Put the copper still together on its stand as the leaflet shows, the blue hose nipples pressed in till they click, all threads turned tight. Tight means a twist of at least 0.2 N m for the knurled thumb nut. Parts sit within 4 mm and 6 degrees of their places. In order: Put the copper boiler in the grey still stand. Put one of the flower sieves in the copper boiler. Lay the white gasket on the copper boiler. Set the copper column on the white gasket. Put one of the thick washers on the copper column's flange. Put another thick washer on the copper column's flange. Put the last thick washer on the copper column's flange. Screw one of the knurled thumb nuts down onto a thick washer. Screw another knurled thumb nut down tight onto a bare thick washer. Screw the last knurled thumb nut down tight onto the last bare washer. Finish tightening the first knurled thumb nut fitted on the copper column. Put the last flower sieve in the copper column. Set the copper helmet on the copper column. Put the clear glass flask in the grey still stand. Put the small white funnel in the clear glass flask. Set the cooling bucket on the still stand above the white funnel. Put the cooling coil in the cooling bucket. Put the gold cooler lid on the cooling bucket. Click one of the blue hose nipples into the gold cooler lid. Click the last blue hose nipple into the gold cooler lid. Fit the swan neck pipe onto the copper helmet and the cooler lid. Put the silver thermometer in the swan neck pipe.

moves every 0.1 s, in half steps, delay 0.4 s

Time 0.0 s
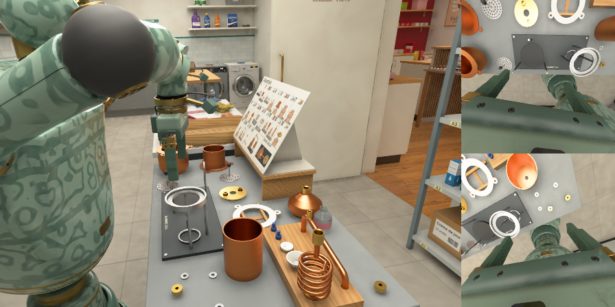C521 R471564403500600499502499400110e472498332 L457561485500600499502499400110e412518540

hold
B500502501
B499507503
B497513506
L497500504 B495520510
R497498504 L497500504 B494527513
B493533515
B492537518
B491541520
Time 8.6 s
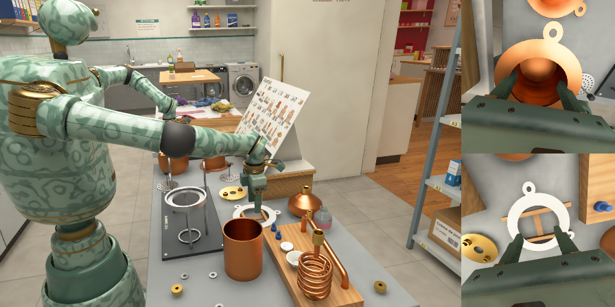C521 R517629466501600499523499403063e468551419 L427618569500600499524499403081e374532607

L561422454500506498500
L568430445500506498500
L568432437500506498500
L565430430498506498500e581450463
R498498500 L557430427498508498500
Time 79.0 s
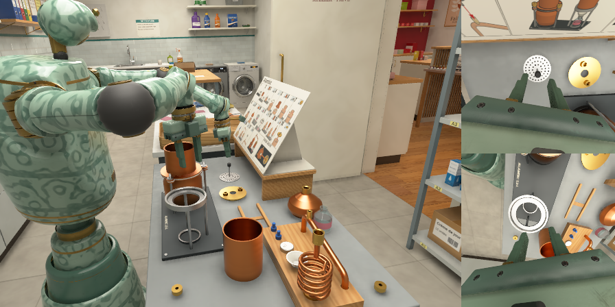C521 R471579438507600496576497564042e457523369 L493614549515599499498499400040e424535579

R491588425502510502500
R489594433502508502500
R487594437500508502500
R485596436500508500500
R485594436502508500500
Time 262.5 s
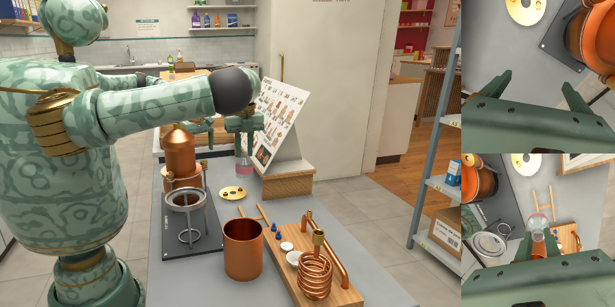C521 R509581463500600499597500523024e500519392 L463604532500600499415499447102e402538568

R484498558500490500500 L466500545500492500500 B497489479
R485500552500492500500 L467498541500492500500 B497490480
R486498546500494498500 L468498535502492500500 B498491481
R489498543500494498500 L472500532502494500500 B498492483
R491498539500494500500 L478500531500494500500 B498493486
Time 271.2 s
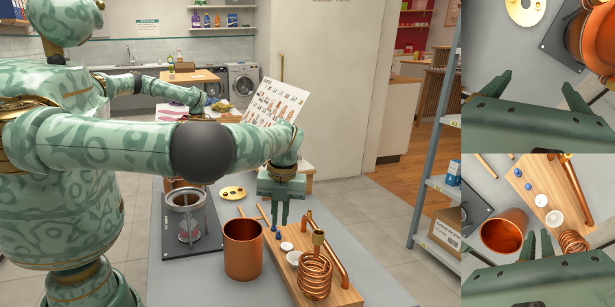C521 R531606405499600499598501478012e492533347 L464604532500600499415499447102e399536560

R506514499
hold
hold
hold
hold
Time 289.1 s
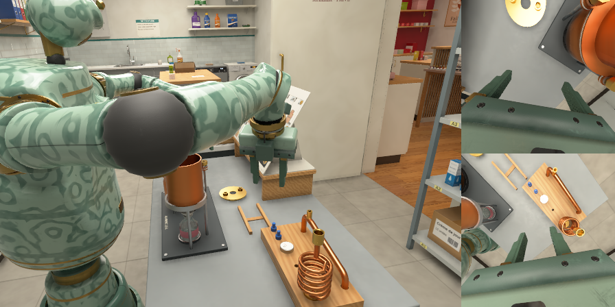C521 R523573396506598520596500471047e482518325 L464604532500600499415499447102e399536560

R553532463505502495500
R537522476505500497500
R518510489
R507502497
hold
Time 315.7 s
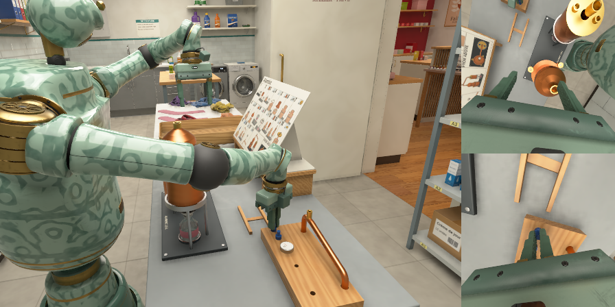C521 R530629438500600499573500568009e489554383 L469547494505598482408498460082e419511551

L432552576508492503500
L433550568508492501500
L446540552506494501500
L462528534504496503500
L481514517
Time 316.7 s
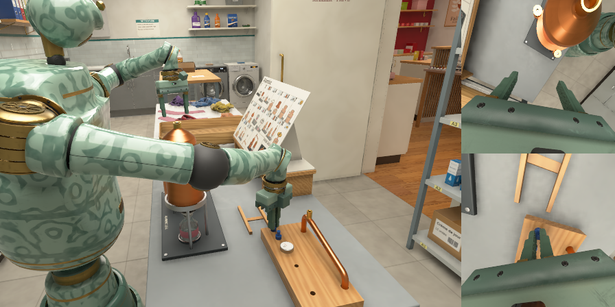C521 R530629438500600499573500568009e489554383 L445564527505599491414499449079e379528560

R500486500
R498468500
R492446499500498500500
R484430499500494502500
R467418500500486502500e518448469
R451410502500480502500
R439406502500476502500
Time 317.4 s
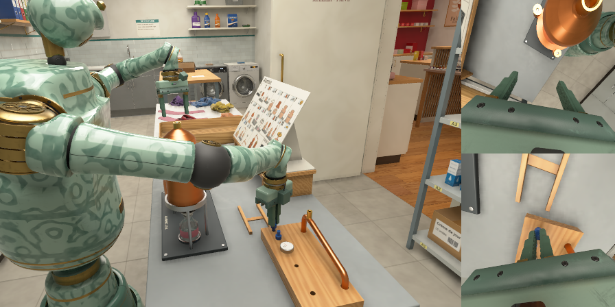C521 R530625438500600499573500568009e489552382 L445564527504600491414499449079e379528560

R435404501500474502500
R435408501498472502500
R435408501498472502500
R433410503500472502500
R431410502500472502500
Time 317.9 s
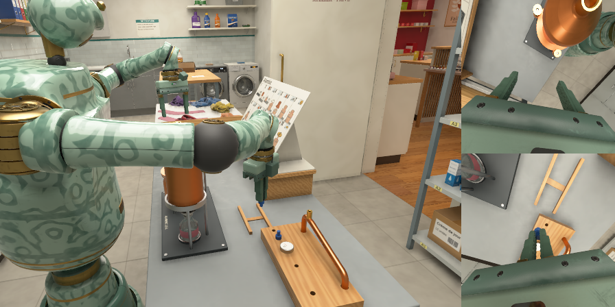C521 R519603439501600500562500579009e493540373 L444564527504600491414499449079e379528560

R429412502500472502500
R427412502500472502500
R424414503500470502500
R424420503498468502500
R420436502498468502500
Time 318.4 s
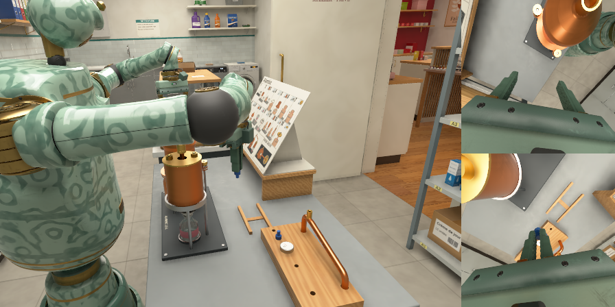C521 R502580439501600500541500591009e494525368 L444564527504600491414499449079e379528560

R420454502500468502500
R435476501500474500500
R453494500500482500500
R473500501500490502500
hold
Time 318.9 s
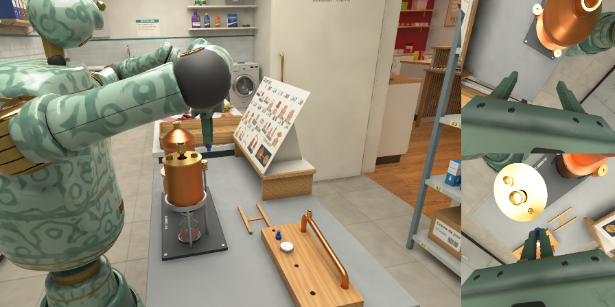C521 R483561440501600499515500599009e491510368 L444564527504600491414499449079e379528560

hold
hold
hold
hold
hold
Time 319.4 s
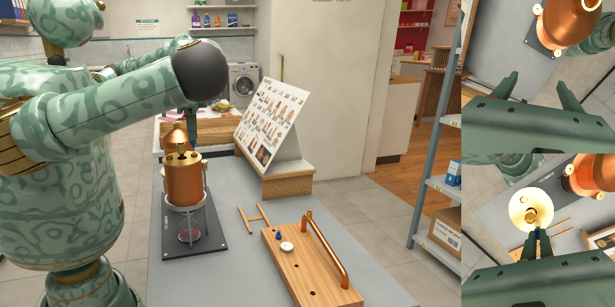C521 R474559440500600499503501600009e490508370 L444564527504600491414499449079e379528560

R500508498
R500514498500500498500
R500516500
R498514500
R498512500
R500512500
R500514500
R500514500
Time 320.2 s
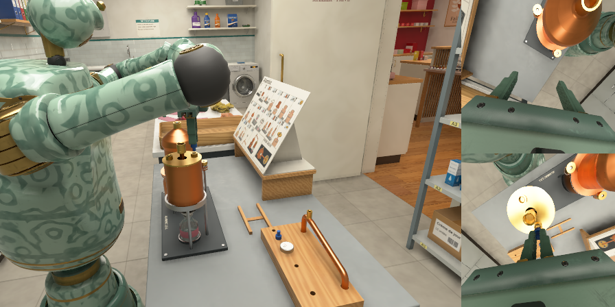C521 R475562440501600500503500600009e491509370 L444564527504600491414499449079e379528560

L500500500
R498502498
hold
hold
hold
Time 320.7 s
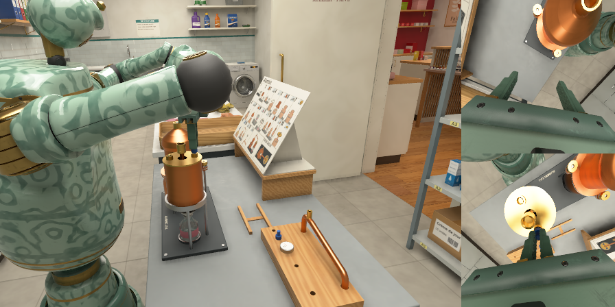C521 R475566440501600500503500600009e491512371 L444564527504600491414499449079e379528560

hold
hold
R500500498
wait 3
R500508500
R500518500
R500526500
R500532500
R500532498
R500530498
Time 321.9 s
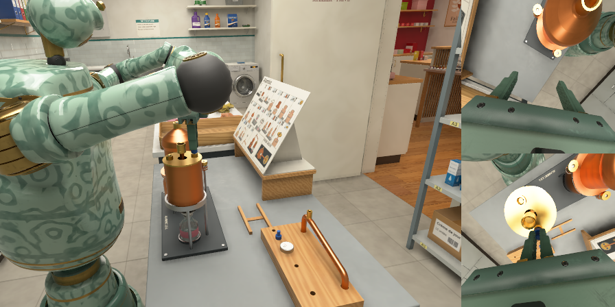C521 R475566440501600500503500600009e492512370 L444564527504600491414499449079e379528560

R500518498
R500508498
R500500498
R500494498
hold
hold
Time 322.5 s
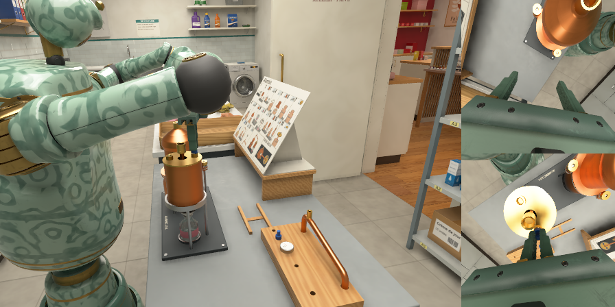C521 R475566440502600500503500600009e492513370 L444564527504600491414499449079e379528560

hold
hold
hold
hold
hold
R498500500
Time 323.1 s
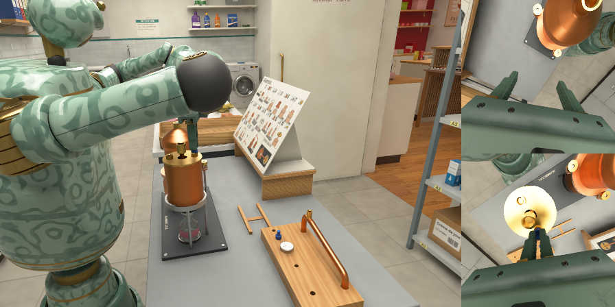C521 R475566440501600500504500600009e491512370 L445564527504600491414499449079e379528560

R498502500500500500517
hold
R500502498
hold
R500498500
R498480500
R500462500
R504454499
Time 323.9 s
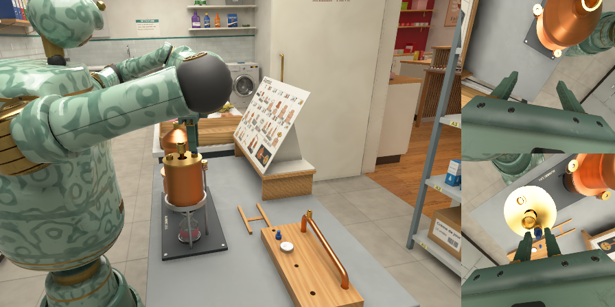C521 R475566440501600500504500600026e492512370 L445564527504600491414499449079e379528560

R513458496500504500500
R528486493500508500500
R544516491500512500500
R559546488500514500500
R569564486500516500503
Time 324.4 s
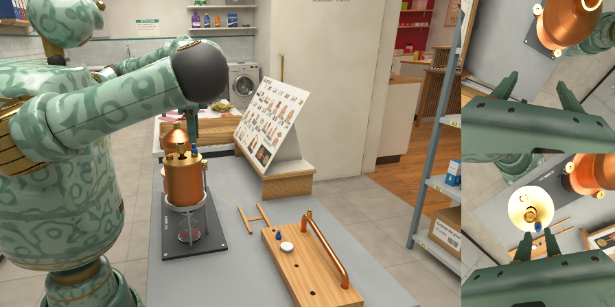C521 R476559440501600500504500600026e490508370 L444564527504600491414499449079e379528560

R574576484500518500500
R574576484500520500500
R571580486500520500500
R569580486500518498500
R569582486500518498500
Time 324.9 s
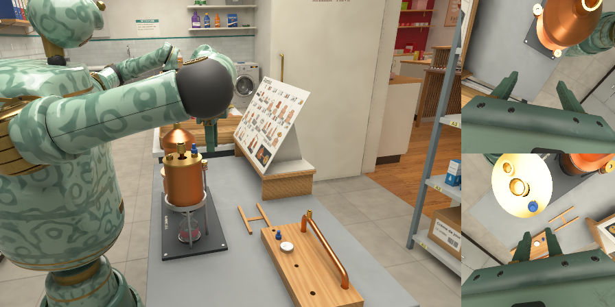C521 R489568437500600500516500599029e492514366 L445564527504600491414499449079e379528560

R567582485500518498500
R565584487500518498500
R563584487500516498500
R563584489500516498500
R563586487500516498500
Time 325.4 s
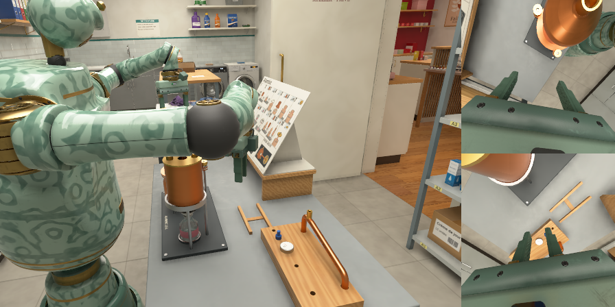C521 R508589433500600499532501595029e494529363 L445564527504600491414499449079e379528560

R559584488502516498500
R553576489502514498500
R544560491500512498500
R529540497500508498500
R514520498
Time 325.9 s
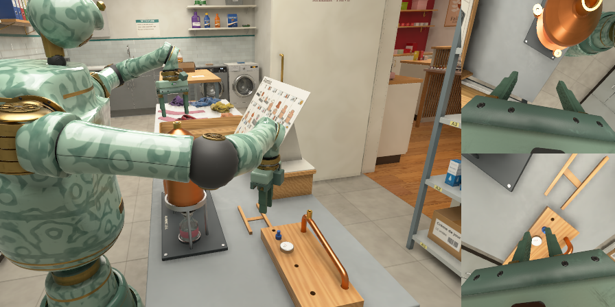C521 R524611429499600499546501589029e493544366 L445564527504600491414499449079e379528560

hold
hold
hold
hold
hold
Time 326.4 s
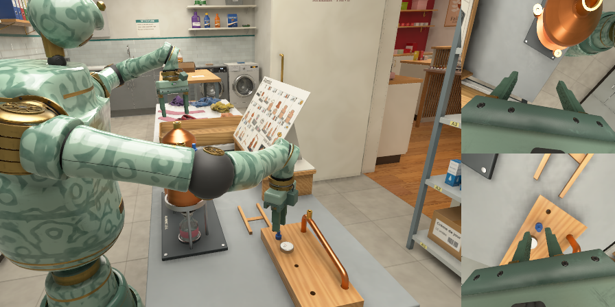C521 R533623428499600499552501585029e491552371 L445564527504600491414499449079e379528560

hold
R500514502
R499530504
R497536504
R498530502500500498500
R500516500
hold
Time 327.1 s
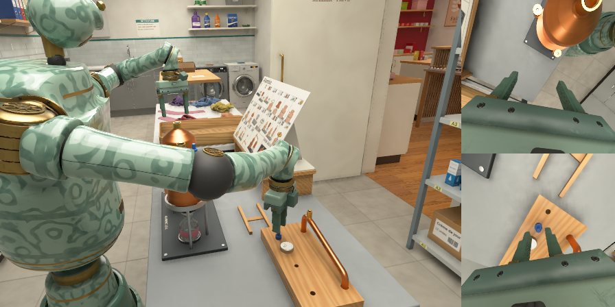C521 R533624428500600499552501585029e491553372 L445564527504600491414499449079e379528560

hold
R498500500500500500471
hold
hold
hold
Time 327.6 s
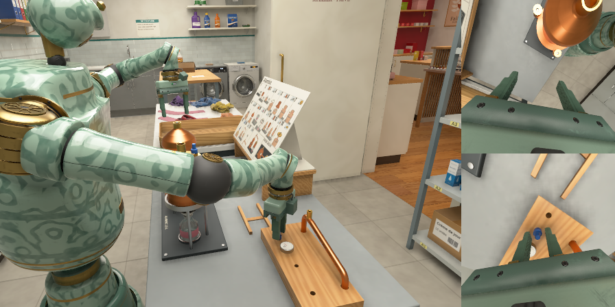C521 R533630428500600499552500585029e490556374 L445564527504600491414499449079e379528560

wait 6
R498484500
R496468497
R493446495500498500500
R484430489
R465418478500494500500e514448444
R449414467500490502500
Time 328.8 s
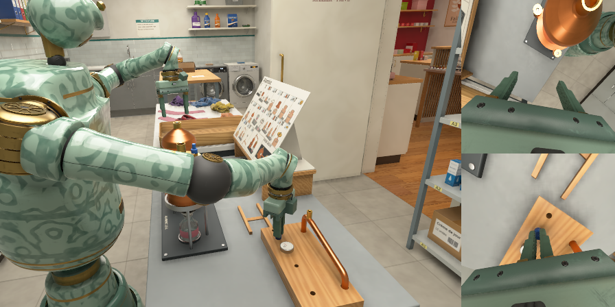C521 R532629428500600499552501585009e490556373 L445564527504600491414499449079e379528560

R435414462500488502500
R429416463500486502500
R429416467497486504500
R426414471497486504500
R425416477499486504500
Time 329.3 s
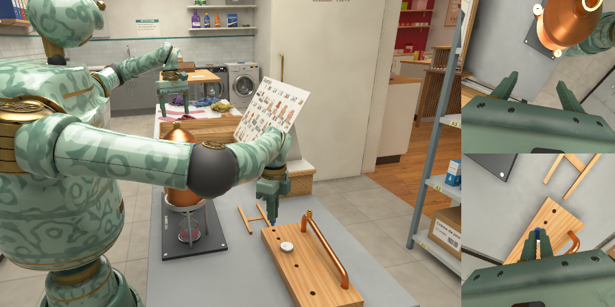C521 R526611424502600500549500587009e493545361 L445564527504600491414499449079e379528560

R424416483500486502500
R422416491500486502500
R421416499498484502500
R420416506498484502500
R418418514500484502500
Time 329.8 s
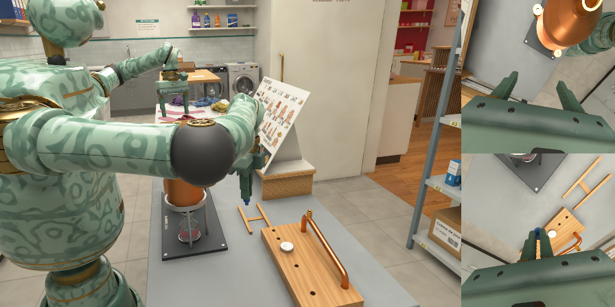C521 R508589416501600500538500593009e492531346 L445564527504600491414499449079e379528560

R417422524500484502500
R417426532500482502500
R416434542500482502500
R414442552500482502500
R419456559500484502500
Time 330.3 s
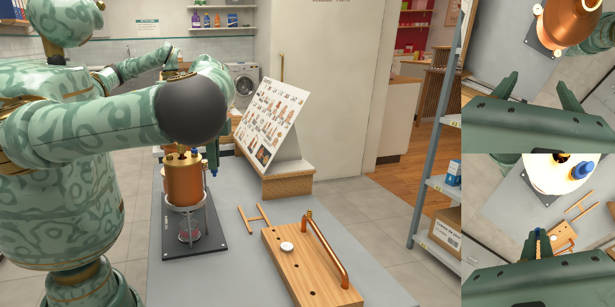C521 R488568417502600500525500597009e490515345 L445564527504600491414499449079e379528560

R426472562500484502500
R442502551502488502500
R461528536502492500500
R480540519502496500500
R492540509
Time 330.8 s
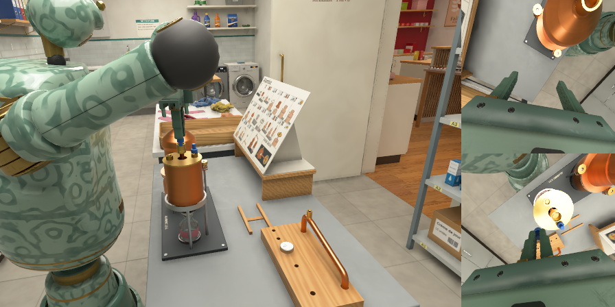C521 R467552428501600499510501599009e487500360 L445564527504600491414499449079e379528560

R498526502
hold
hold
hold
hold
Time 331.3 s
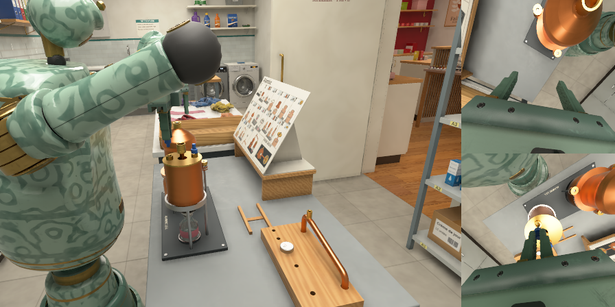C521 R458558436501600500504500600009e488502371 L445564527504600491414499449079e379528560

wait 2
R500506498
R503512496500500502500
R502514498
R500514498
R498512500
R498512500
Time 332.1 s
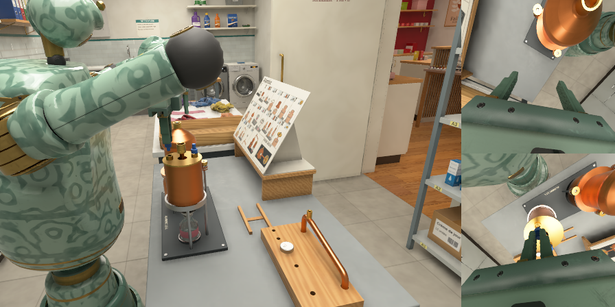C521 R458560436501600500504500600009e488503371 L444564527504600491414499449079e379528560

R500512500
R500514498
hold
hold
hold
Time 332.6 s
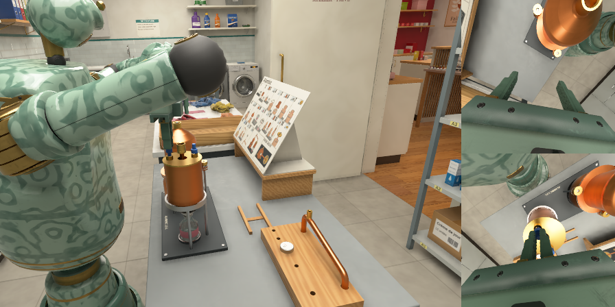C521 R458564436500600500504500600009e489506372 L444564527504600491414499449079e379528560

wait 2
R498508500
R498516500
R498522500
R500528500
R500528498
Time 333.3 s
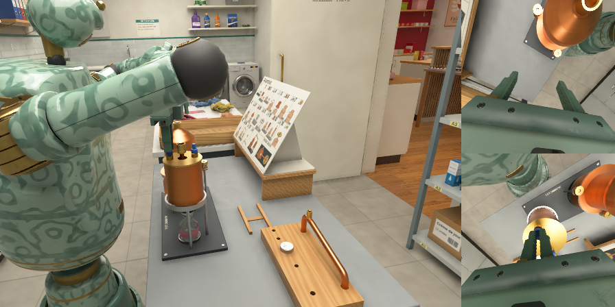C521 R458566436500600500504500600009e490507371 L445564527504600491414499449079e379528560

R500526498
R500516498
R500504498
R500498498
R500492500
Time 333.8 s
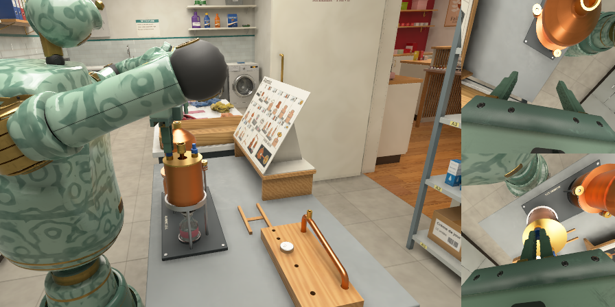C521 R458566436501600500504500600009e490507372 L444564527505600491414499449079e379528560

hold
R500494500
hold
hold
hold
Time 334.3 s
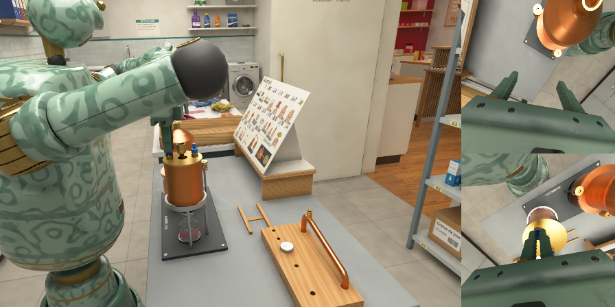C521 R458566436500600500504500600009e490507372 L445564527504600491414499449079e379528560

hold
hold
R498502498
R498506498500500498517
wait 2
R500500500
R500496500
R500478500
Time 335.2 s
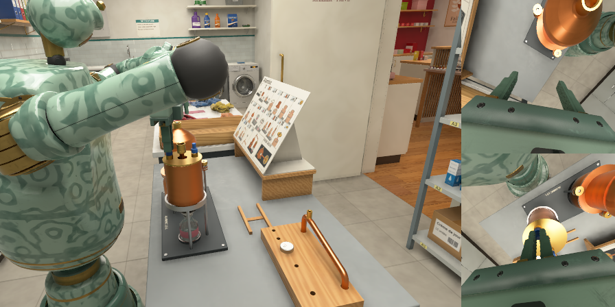C521 R458566436500600500503500600017e490507372 L445564527504600491414499449079e379528560

R502456498
R513440496500506498500
R530436491499512496500
R554450483499522492500
R573476478502530490503
R586498474502536488500
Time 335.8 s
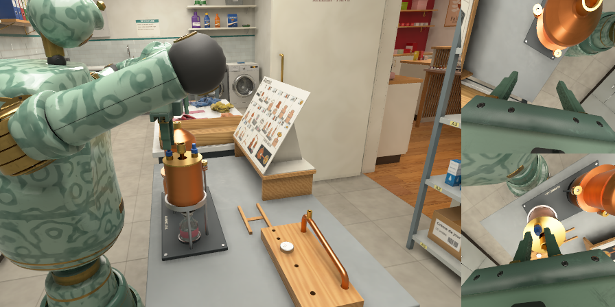C521 R459562436500600500504500600026e489504371 L445564527504600491414499449079e379528560

R592514473502536486503
R592530473504536487500
R592546471505538485504
R592556471505538485500
R592562471507538485503
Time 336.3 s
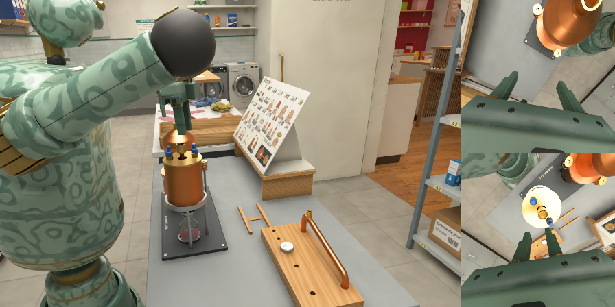C521 R473552432507600500525498597029e486497362 L445564527504600491414499449079e379528560

R592566471509538485500
R592568471509536485503
R592572473509536485500
R590574473511536486503
R588574475513534486500
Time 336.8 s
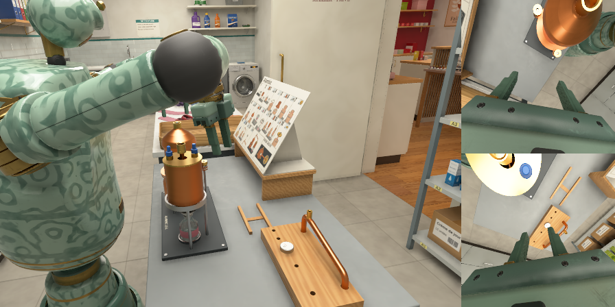C521 R498564424519598500555490583039e489506353 L445564527504600491414499449079e379528560

R586576472513534486500
R586578474513534486500
R586578474513534486500
R583578476515532486500
R581580476515530484500
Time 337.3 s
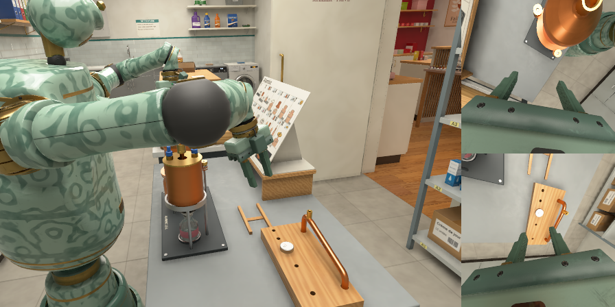C521 R521582417530595500576476560045e491520347 L445564527504600491414499449079e379528560

R577578477515528486500
R573574478515528486500
R558556484512522490500
R538540490510514492500
R519520495505506495500
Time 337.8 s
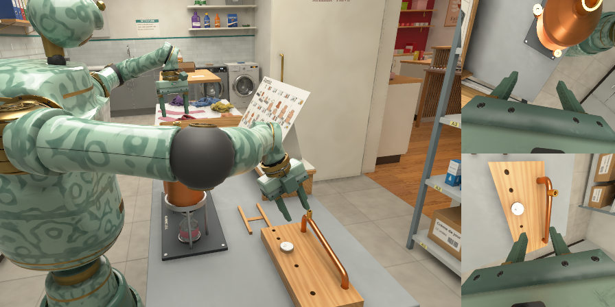C521 R543603410541591500587462532045e492535347 L445564527504600491414499449079e379528560

hold
R500500502
hold
hold
hold
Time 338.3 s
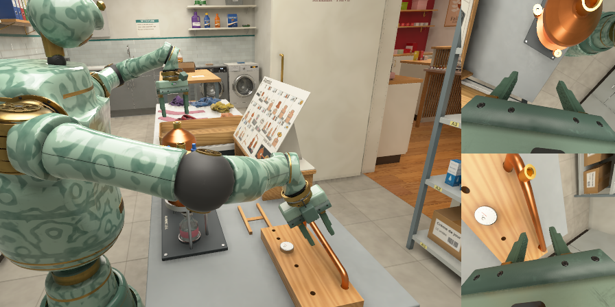C521 R557616406547588500587453513045e491545350 L445564527504600491414499449079e379528560

hold
hold
hold
R500498502
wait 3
R504510501
R510522500502502502500
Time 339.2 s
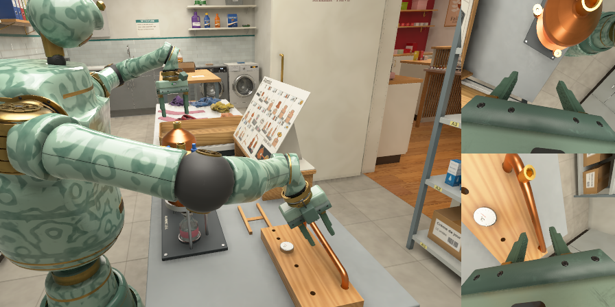C521 R557616406547588500587453513045e491545350 L445564527504600491414499449079e379528560

R516530501
R516532501
R514528500
R510518500
R504510499
hold
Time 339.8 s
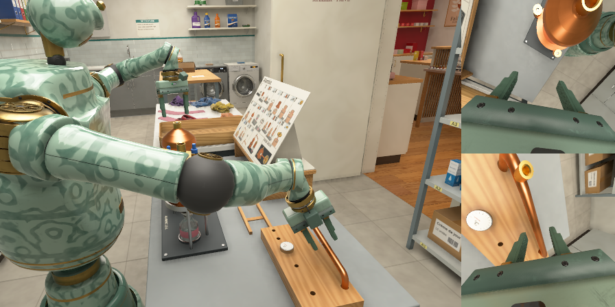C521 R559621407546589500588454512045e491548353 L445564527504600491414499449079e379528560

hold
R500498500
R500498500500500500460
R500498500500500500460
R500498500500500500473
hold
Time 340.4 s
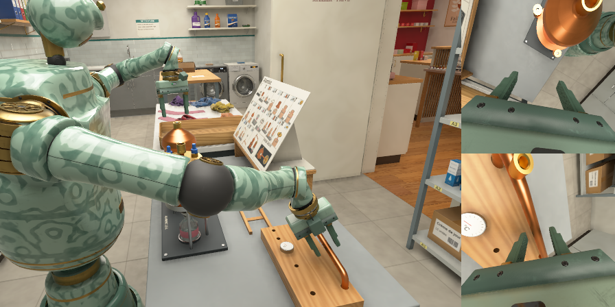C521 R561625407546589501588454512045e491551355 L445564527504600491414499449079e379528560

hold
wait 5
R500486500
R500474500
R498464500
R496462501
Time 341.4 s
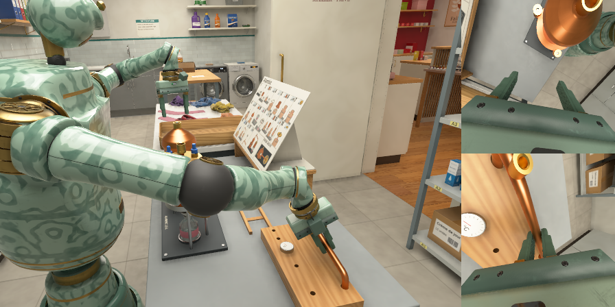C521 R561625407546589500588454512015e491551356 L445564527504600491414499449079e379528560

R493452503
R489440506
R469426515
R451416526e503448482
R435416533e502446486
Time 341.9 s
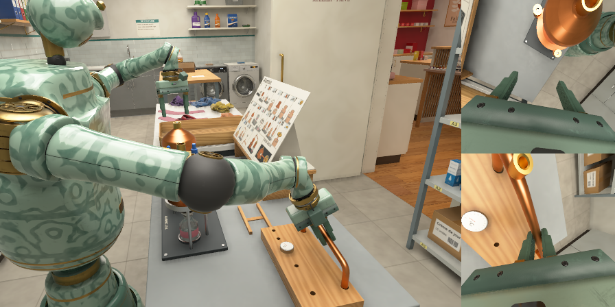C521 R561617407546589500588454512015e492547354 L445564527504600491414499449079e379528560

R428424538e503450496
R424428540e502450502
R422426541500500500500
R420426543
R420430543
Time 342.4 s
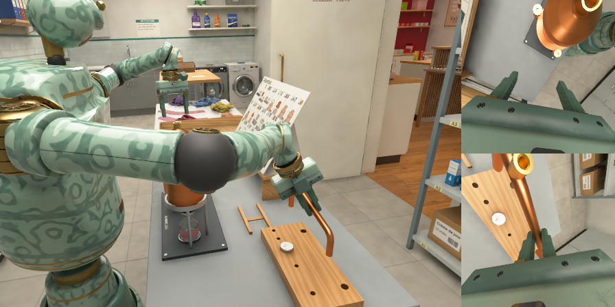C521 R550598413547588501588453512015e492537349 L445564527504600491414499449079e379528560

R418430543
R418432543
R418434543
R415436544
R413438546
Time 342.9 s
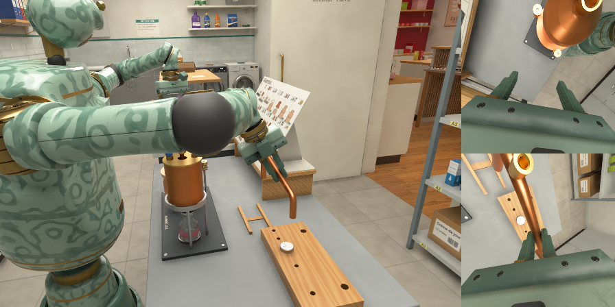C521 R530579423548588501587453512015e493523352 L445564527504600491414499449079e379528560

R411440545
R411442545
R409444547
R409448547
R406452549500500500500
